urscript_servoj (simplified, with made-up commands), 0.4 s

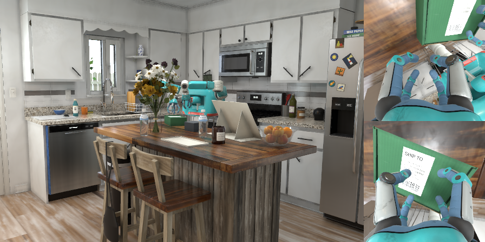R joints 105 39 -90 110 -88 62 57, 415 -20 1047, 20 20 -96, -78 -56 -28, 75, tips 0 -42 123, 42 0 123, 0 46 123, -42 0 123. L joints 94 55 -78 86 -54 94 -21, 444 185 1113, -33 -21 -92, 33 -94 10, 36, tips 0 25 123, 24 0 123, 0 -25 123, -25 0 123. Torso joints 490. Base. Camera 2560 2238 1340, -70 -70 -12, -71 71 0
right: servoj([1.8332, 0.6855, -1.5749, 1.9223, -1.5380, 1.0786, 0.9988])
right: rq_move(103)
right: set_thumb([0.000, -0.042, 0.123])
right: set_index([0.042, 0.000, 0.123])
right: set_middle([0.000, 0.046, 0.123])
right: set_ring([-0.042, 0.000, 0.123])
left: servoj([1.6389, 0.9669, -1.3629, 1.4973, -0.9435, 1.6370, -0.3721])
left: rq_move(182)
left: set_thumb([0.000, 0.025, 0.123])
left: set_index([0.024, 0.000, 0.123])
left: set_middle([0.000, -0.025, 0.123])
left: set_ring([-0.025, 0.000, 0.123])
set_torso([0.490])
set_base([0.000, 0.000, 0.0000])

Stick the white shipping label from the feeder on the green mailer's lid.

right: servoj([2.0227, 0.4759, -1.6138, 2.0243, -1.6215, 1.2771, 1.4447])
right: rq_move(109)
right: set_index([0.043, 0.000, 0.123])
right: set_middle([0.000, 0.043, 0.123])
right: set_ring([-0.043, 0.000, 0.123])
left: servoj([1.6389, 0.9659, -1.3632, 1.4965, -0.9440, 1.6369, -0.3719])
left: set_thumb([0.000, 0.024, 0.123])
